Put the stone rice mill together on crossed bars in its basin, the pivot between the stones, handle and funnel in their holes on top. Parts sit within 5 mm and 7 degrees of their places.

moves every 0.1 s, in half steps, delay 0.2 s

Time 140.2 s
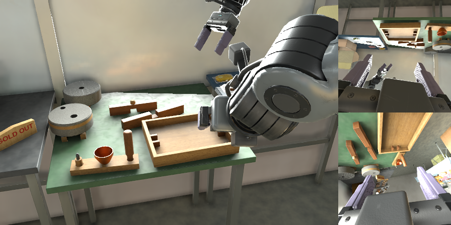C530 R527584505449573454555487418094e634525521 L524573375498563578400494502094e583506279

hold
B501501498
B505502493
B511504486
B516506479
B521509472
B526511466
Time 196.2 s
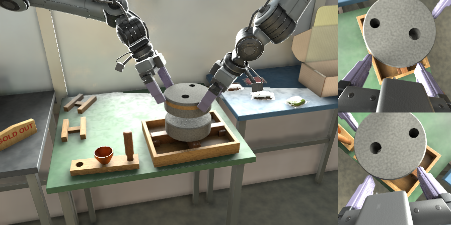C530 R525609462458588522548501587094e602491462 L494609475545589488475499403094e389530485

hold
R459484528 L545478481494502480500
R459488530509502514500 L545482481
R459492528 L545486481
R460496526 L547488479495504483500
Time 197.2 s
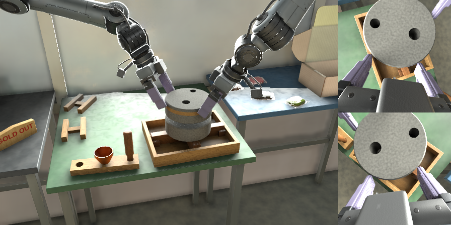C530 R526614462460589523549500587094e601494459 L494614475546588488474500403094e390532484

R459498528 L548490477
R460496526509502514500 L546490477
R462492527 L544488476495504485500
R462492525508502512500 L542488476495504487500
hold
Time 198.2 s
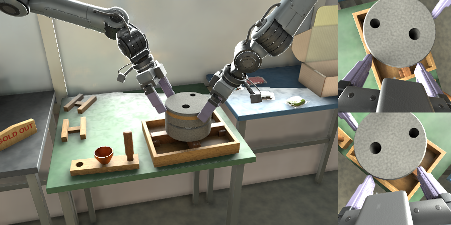C530 R526617462460589523549500587094e600497457 L494617476546588488474500403094e390533482

R508498502502494500500 L488500498500496500500e488496500
R514500503500488500500 L485500495500488500500e477506491
R512500511500476500500 L491500486500476498500e472516478
R508498520502466502500 L494498478500466498500
R508498528500456500500 L498498471500458500500
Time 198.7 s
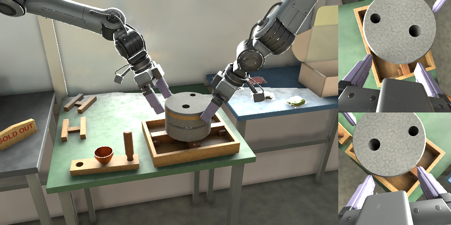C530 R528618463459589520543500590094e601496458 L492618475546588491481501402094e388533482

R508500532500450500500 L503500466500452500500
R505500534500448500500 L507500467500448500500
R503498533500446500500 L507500465500446500500
R497498534500446500500 L511500466502446500500e512524462
R495500534498448500500 L513500468502448500500e527518477
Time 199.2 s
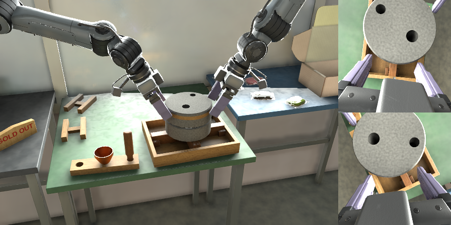C530 R529617471453589501500499600094e601491468 L492618466546588512524500403094e382541470

R494500531498454500500 L514498474500454498500
R491498525500462500500 L512498480500462498500
R489498512500474500500 L515498489500474500500
R487500503498484500500 L516500499500484500500
R483500492498492502500 L517498506500492498500
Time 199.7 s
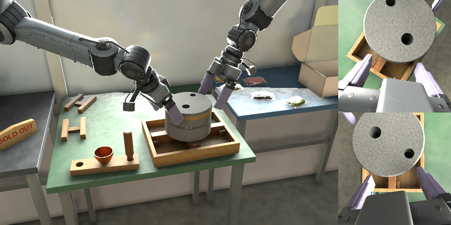C530 R527617479457589482458499591094e599495473 L496618459537588530562501422094e389546463

R479498485497496505500 L518494512503496496500
R474496478494498509500 L522490513504498493500
R465492470492500511500 L529484518502502488500
R464490468491504512500 L530478521502506488500
R464486466493508513500 L530474523502512488500
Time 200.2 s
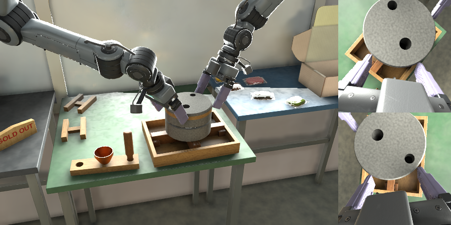C530 R526617479457588478453500588094e598498473 L498618459535587533568501426094e394547462

R467484464493518513500 L530472525503522486500
R467484463493528513500 L529472528503530486500
R465486464495536513500 L530472533503538484500e481480531
R464486468497540516500 L532472533505544485500
R461484471497542516500 L536470532506546483500
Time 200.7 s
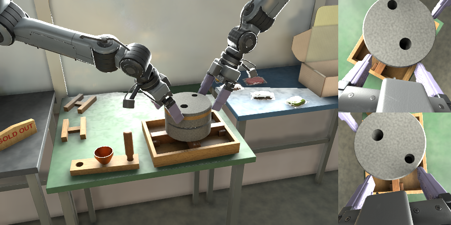C530 R527617476455588486470500595094e600494472 L496617461540588525553500415094e388547462

R459484473499544516500 L539470527504546482500
R456482477499544516500 L542470523502546482500
R454482484501544516500 L545470521502546482500
R453484490503544517500 L547472520502548482500e524470550
R452484494503544517500 L550472514502548482500e531470549
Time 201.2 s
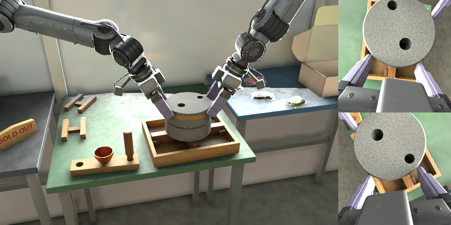C530 R527617469454589505511500599094e601491468 L493617468547588506515499401094e384541471

R451482498505540517500 L552472507500542482500e531476537
R452482504505534517500 L551472500499536484500
R454484513505524515500 L550472494497528483500
R457484520507516516500 L549474490498520481500
R461490522 L546480483497512483500
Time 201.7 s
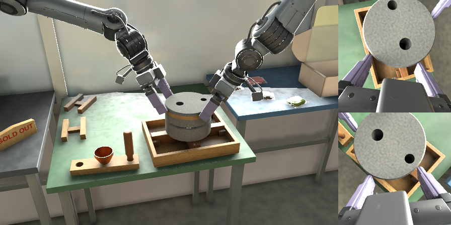C530 R526617463459589522545499589094e601495458 L494617474546588490479499402094e389533483

R462494525505502513500 L543488478497506487500
R462494525 L543488478
hold
hold
R472496519504500509500 L532492482498504489500
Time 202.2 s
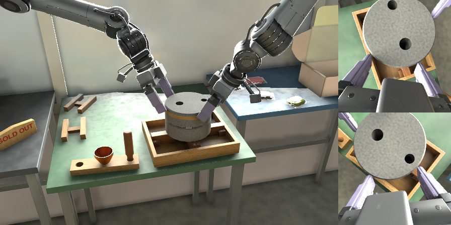C530 R525617463460589524549499587094e600497456 L494617475546588488475500403094e391531484

R481498512503500507500 L523494488499502494500
R493498505501500504500 L509498494498502498500
R502500498500500502500 L496500499500500498500
R511498494500500500500 L487498501500500498500
R517494489 L481496504
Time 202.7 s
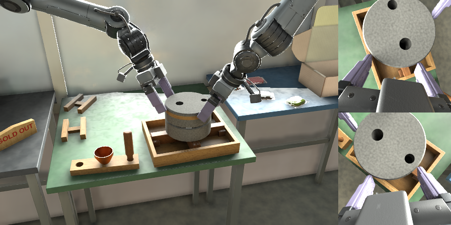C530 R525617463460589524549499587094e600497456 L494617475545588488475500403094e391531484

R512494492 L489494506
hold
hold
L498500500
hold
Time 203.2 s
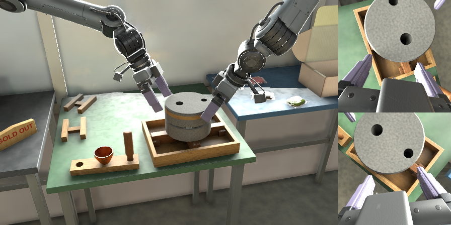C530 R528616461460589524549499587094e601495456 L491617476546588488475500403094e388531484

hold
R502492498 L498490500
R505480495 L492478500500500500487
R511468486 L482470496500498500500
R517462475 L474466486500494500474
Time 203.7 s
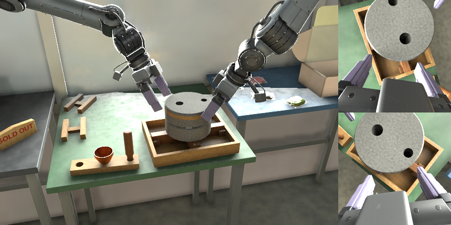C530 R528615461460589524549499587094e601495457 L491615476546588488475500403094e387531485

R520466451e505478517 L464472468500484500500e450498486
R524474432e501492506 L454486448498476498476e435506468
R525486411e499508485 L445502429498472498500
R527494399e497518467 L439512418501468496500
R524498403e496518458 L439518412501464496500
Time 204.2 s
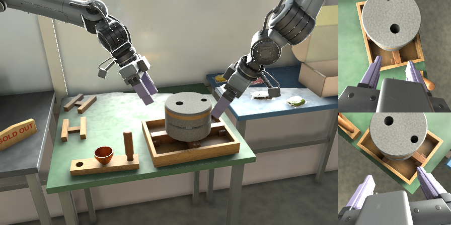C530 R534607448460589524549499587094e602489461 L481609468548588494488500401054e376530481

R519500416e495518464 L438518414501464496500
R514502442e495518476 L444516423501468496500
R509502465e497510483 L452514437500472498500e449514400
R505500485 L464510456500478498500e461516400
L476508468500486498500e475508425
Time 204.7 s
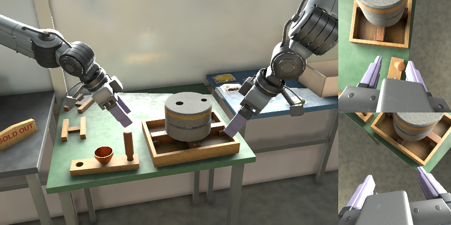C530 R539607427460588524549499587094e601494452 L465613445550586510519500402054e355534460

L488504489502492498500e490504461
Le497502487
hold
R500500500
hold
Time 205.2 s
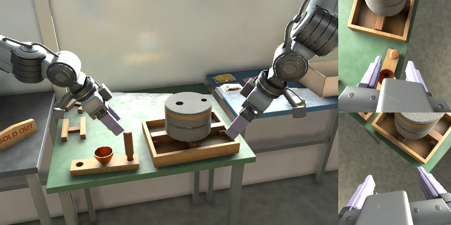C530 R540606426460589524549499587094e601494451 L460615440549586515529500404054e349537443

hold
L508508502
L516518503
L523532507
L529544508
L527544508
L519534506500500500460
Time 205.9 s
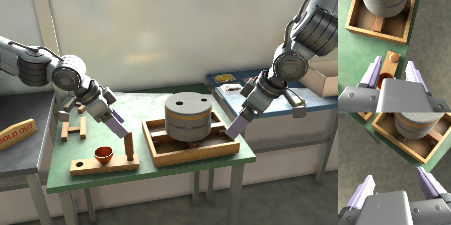C530 R540606425460589524549499587094e601494451 L463619440549586515529500404054e353539444

L509524504500500500460
L504514503500500500460
hold
L500500500500500500463
hold
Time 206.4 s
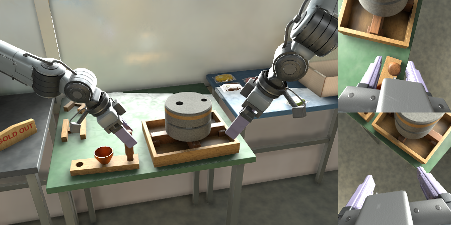C530 R540606425460589524549499587094e601494451 L468627442549586515529500404048e359543444

hold
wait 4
L500494500
L500486500
L502472500e494492509
L502460500
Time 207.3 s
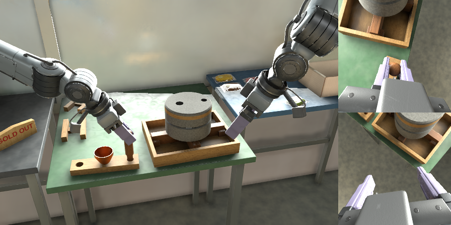C530 R540606426460589524549499587094e601494451 L468627442549586515529500404023e359543444

L507446506
L515436507
L527426516500498500500
L538420522e517506518
L546416526500498500500e527510518
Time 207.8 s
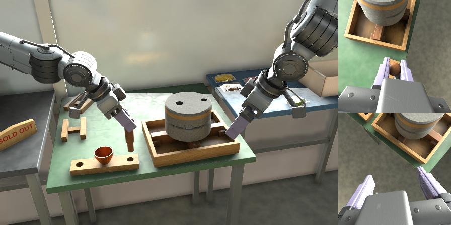C530 R539606425460589524549499587094e601494451 L469615443549586515529500404023e357541445

L551416529500498500500e536518503
L557424530500496500500e549532480
L564436534e566542457
L571456541500496500500e584544448
L578474547500496500500e597538457
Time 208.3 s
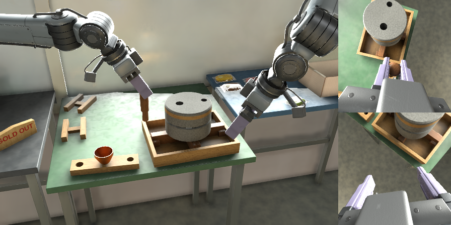C530 R539607426460589524549499587094e601494451 L482592450549586516531500405023e365545446

L586488550e602528482
L589498551500498498500e600516509
L591506554500496498500e593506525
L588510551500496500500
L579512545
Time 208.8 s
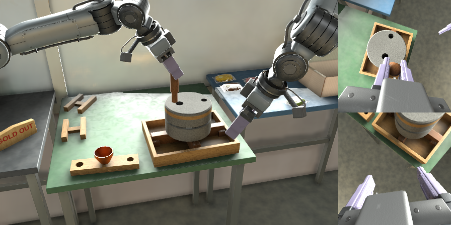C530 R540606425460589524549499587094e601494451 L504586463549586517534500406023e391554438

L564512538502498498500
L543510527502498498500
L525508515500498500500
L511504504
L504502501
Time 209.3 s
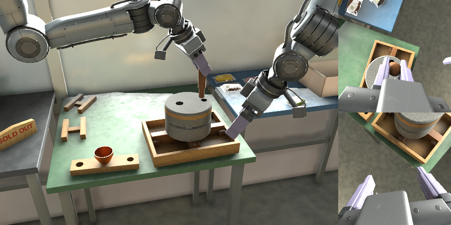C530 R540606426460589524549499587094e601494451 L524589474548585519536500407023e410553446

hold
hold
L498504500502500498500
L496508501
L496510501
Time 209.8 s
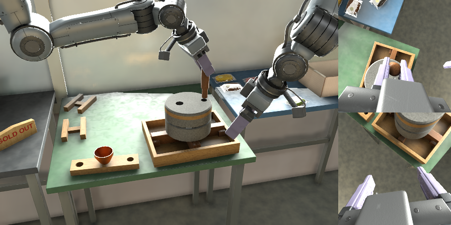C530 R540606426460589524549499587094e601494451 L525590475548585519537500407023e412552446

L500512500
L500512498
L498514500500500502500
L496514499
L494518501
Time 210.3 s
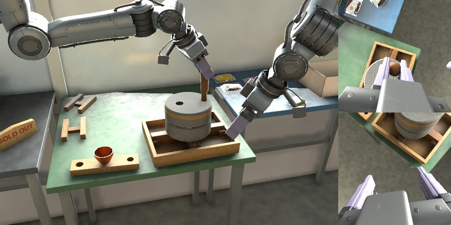C530 R540606426460589524549499587094e601494451 L525592475549585520537501407023e410552448

L494518499
L496516499499500504500
hold
hold
L494516501
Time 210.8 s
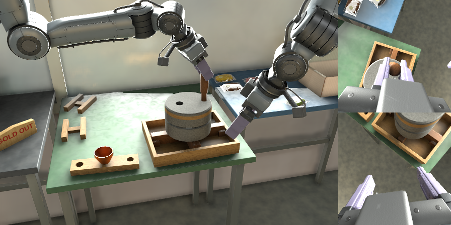C530 R540606426460589524549499587094e601494451 L525593475549585520537501407023e410552448

L494520501
L494524501
L494528499
L494532499
L494534501
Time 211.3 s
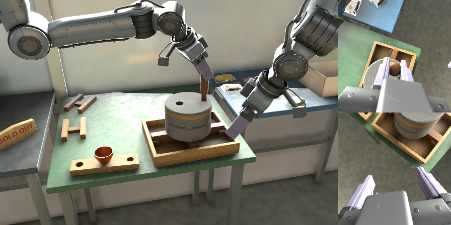C530 R540606426460589524549499587094e601494451 L525594475549585520537501407023e410552448

L494538501499500504500
L492540498
L492540498
L492540500
L490540500499500506500
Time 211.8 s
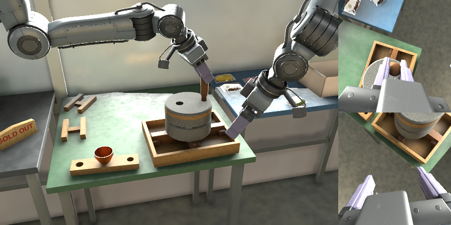C530 R540607426460589524549499587094e601494451 L525596475549585520537501407023e410552449

L490540500
L488538500
hold
hold
L490528500498500508523
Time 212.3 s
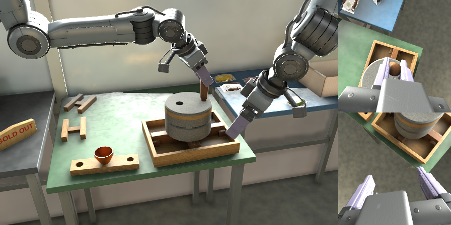C530 R540606426460589524549499587094e601494451 L525598475549585520536501407023e409552449

L494516499499500504500
L498502500500500500500
L504492501
hold
hold
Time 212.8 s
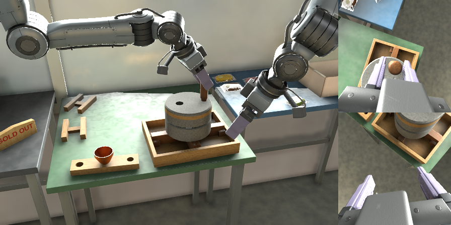C530 R539607425460589524549499587094e601494451 L524599475549585520536501407045e409552449

L498500500
hold
hold
L496492499
L491482496
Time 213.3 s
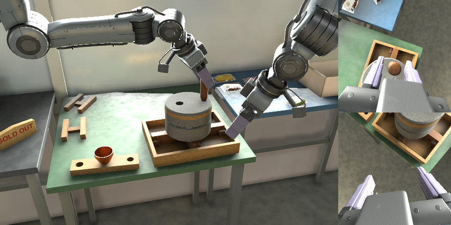C530 R540606425460589524549499587094e601494451 L525598475549585520536501407046e409552449

L481472492
L470470488500502500506
L453480480500504500500
L436496472500506500516
L421518465500508502500e422502484
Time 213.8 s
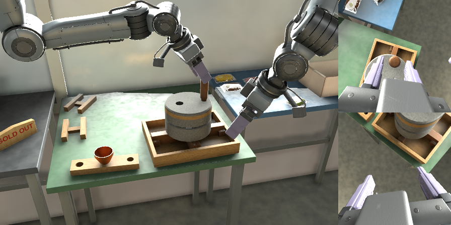C530 R540606426460589524549499587094e601494451 L521593473549585520536501407046e406553447

L412536461500512502514e410496490
L408544462500512502500
L408546461500512502510
L409546459498512502500
L408546461498512502500
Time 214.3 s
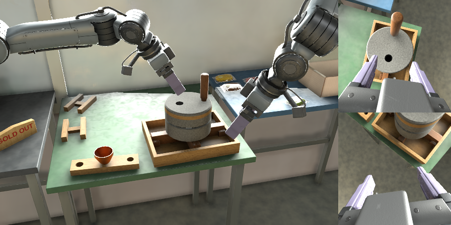C530 R540606426460589524549499587094e601494451 L499598464550586515528501404072e384553442

L408546461500512502500
L406548460500512502500e417460485
L407548458500510502500e422458482
L408546461500510502500
L407546458500512502500
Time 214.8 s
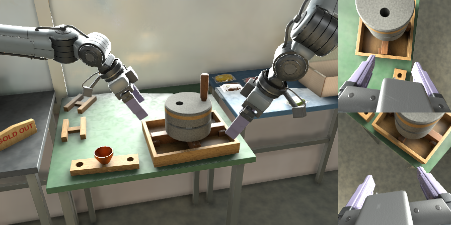C530 R540606425460589524549499587094e601494451 L473611453549586509516501401082e359544438

L408546461500512502500
L417540465500510502500
L431534469498508500500
L452526478498506500500
L470516488500504502500
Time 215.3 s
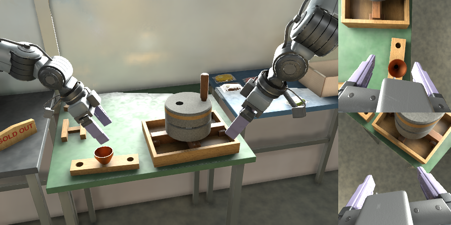C530 R539606425460589524549499587094e601494451 L448623442549587504506501400082e342533430

L487506495
L496502497
hold
hold
L506508501
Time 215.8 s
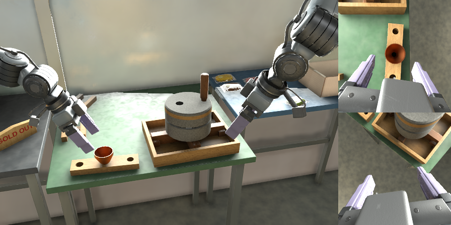C530 R540606426460589524549499587094e601494451 L441627439548587502503500400082e339530428

L514520501
L524534501
L531544500e536532516
L526544501
L518538502500502500464
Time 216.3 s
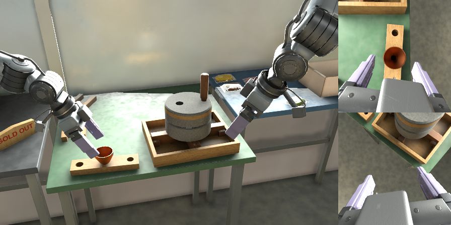C530 R539606425460589524549499587094e601494451 L445632439548587501503500400082e342533429

L510524500
L506512501
L500506500
hold
hold
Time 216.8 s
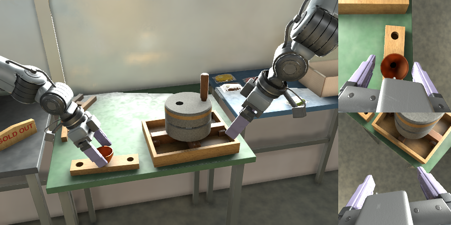C530 R540606426460589524549499587094e601494451 L448640439549587501502500400073e349538431

hold
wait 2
L502492500
L502482500
L500468500
L502454500500498500500
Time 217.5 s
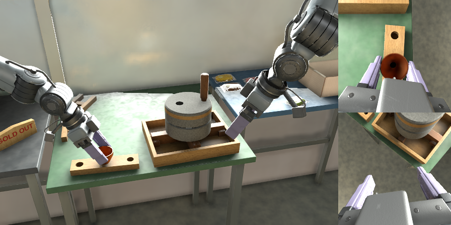C530 R540606425460589524549499587094e601494451 L448639439549587501502500400055e349538431

L509438506500496498500
L520426512501494496500
L533416519501492494500
L544410523500490492500e496496509
L552410527500486490500e503502513
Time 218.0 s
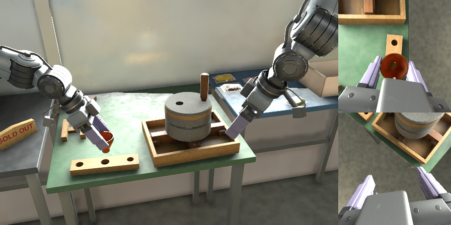C530 R539606425460589524549499587094e601494451 L451625440549587503505500400055e344535430

L557414532502486490500
L564428536502486490500
L575446540502486490500
L586466546502486488500
L593484552502486488500e572542527
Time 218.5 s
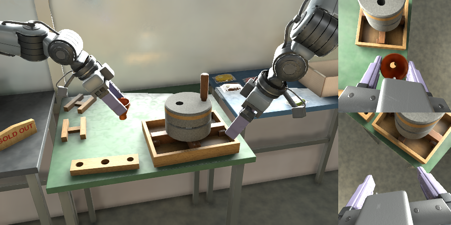C530 R539606425460589524549499587094e601494451 L465602448556582510517500401055e347537433

L595500552502486490500e580542529
L593508552504486491500e585538524
L586514548504486493500e578530518
L573518540504488493500
L551516529501492494500
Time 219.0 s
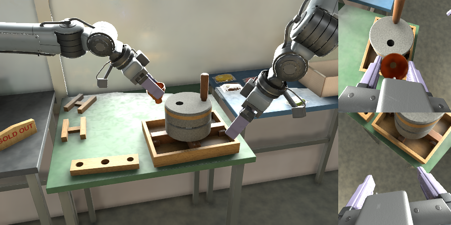C530 R540606426460589524549499587094e601494451 L490598462561576519530500405055e367548439

L531512517501496496500
L512506509
hold
hold
L500500500
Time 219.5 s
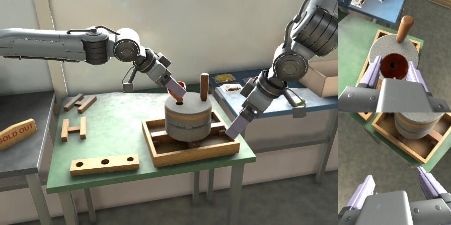C530 R540606426460589524549499587094e601494451 L503602469563573525537500407055e379552442

L500504500
L500508500
L500510500
L500508500
L498508500
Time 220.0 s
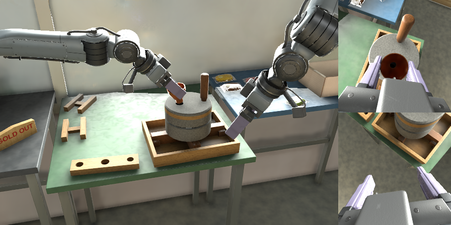C530 R540606425460589524549499587094e601494451 L503603469563573525536500407055e379552442

L496508497498500502500
L500506500496500507500
L504504501495500515500
L506506501494500517500
L506506501492500517500
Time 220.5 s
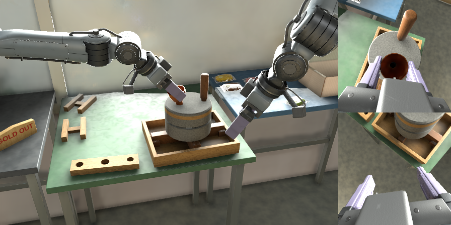C530 R540606426460589524549499587094e601494451 L503605469560576523536500407055e380552441

L505506503492498519500
L505506503494498517500
L505508503495500515500
L502508502
L500510500
